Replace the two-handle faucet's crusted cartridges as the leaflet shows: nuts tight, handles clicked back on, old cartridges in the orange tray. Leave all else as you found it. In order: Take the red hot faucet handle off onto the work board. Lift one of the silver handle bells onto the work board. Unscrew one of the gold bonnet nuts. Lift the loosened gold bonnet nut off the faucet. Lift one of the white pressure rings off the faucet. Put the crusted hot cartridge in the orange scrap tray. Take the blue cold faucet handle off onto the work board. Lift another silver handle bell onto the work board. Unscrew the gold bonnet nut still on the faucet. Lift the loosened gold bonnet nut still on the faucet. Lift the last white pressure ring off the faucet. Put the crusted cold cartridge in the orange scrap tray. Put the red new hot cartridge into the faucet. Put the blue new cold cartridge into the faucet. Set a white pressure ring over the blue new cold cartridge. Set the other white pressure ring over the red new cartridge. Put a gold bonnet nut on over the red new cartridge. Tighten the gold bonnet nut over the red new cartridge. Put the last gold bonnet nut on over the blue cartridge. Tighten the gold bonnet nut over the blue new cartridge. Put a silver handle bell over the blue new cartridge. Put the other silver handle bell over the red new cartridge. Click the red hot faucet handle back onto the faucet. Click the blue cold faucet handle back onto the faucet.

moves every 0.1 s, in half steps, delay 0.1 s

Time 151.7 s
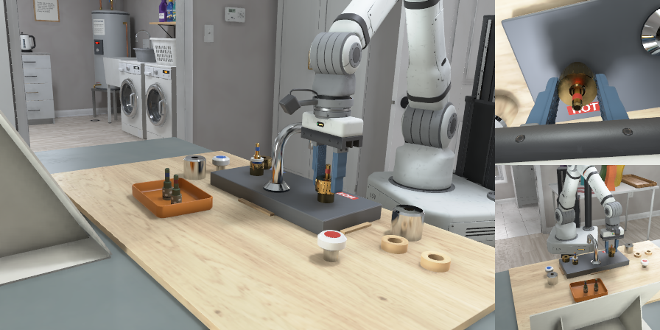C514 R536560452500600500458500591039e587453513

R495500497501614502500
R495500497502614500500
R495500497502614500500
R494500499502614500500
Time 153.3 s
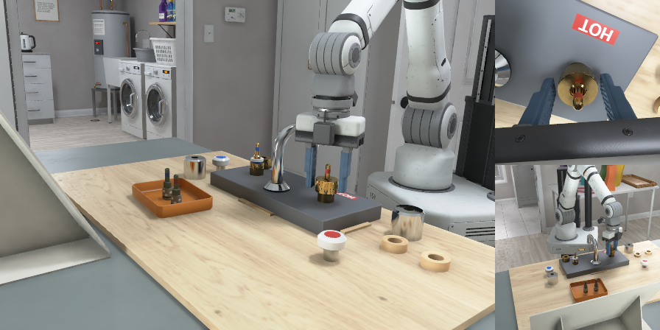C514 R535560452500600500591500459049e587453513

R500500500500392500500
R500500500500388498500
R502500500500388498500
R500500500498388500500
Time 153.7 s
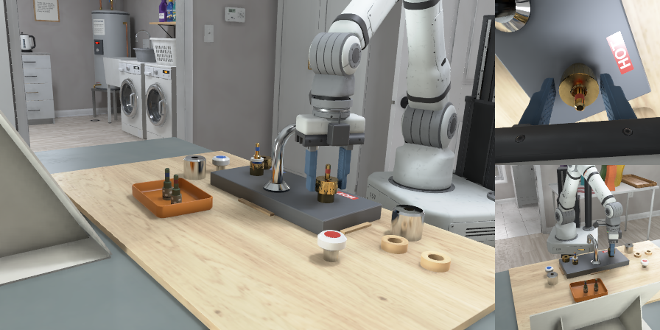C514 R535560452500600501593500536049e587453513

R500498500498388500500
R500498500498388500500
R500500500500386500500
R500500500500386500500
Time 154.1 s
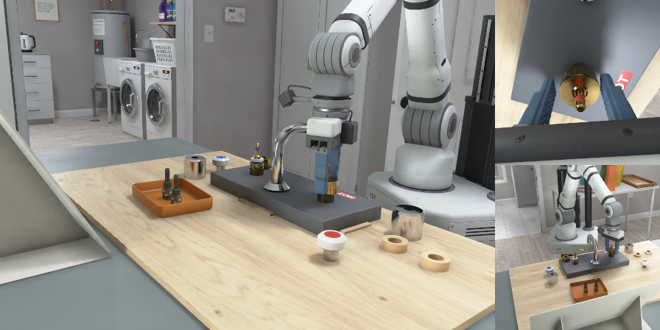C514 R535560452500600500537500593049e587453513

R500500500500388500500
R500500500498388500500
R502500500498388500500
R500500500500388500500
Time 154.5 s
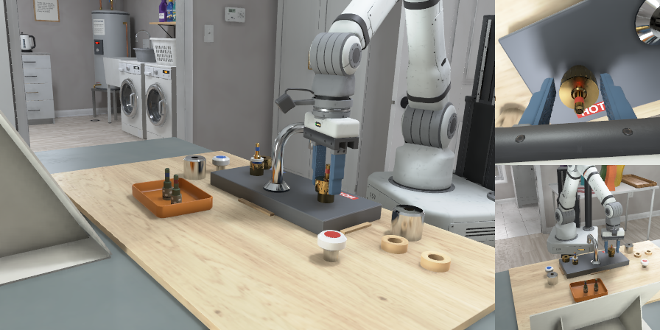C514 R535560452500600500455500589049e587453513

R500498500500388500500
R500498500500388500500
R500500500500388500500
R500500500500388500500
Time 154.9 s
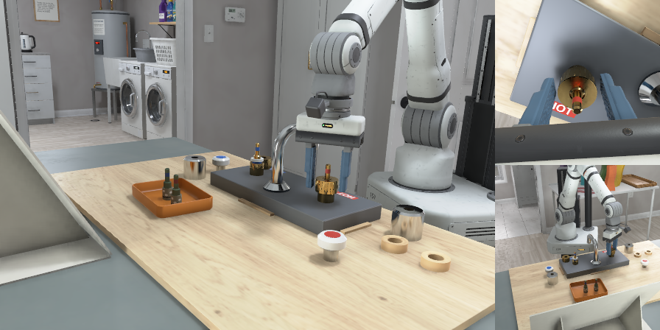C514 R535560452500600500404500527049e587453513

R500500500500388500500
R502500500498388500500
R502500500499388498500
R500498502500388500500
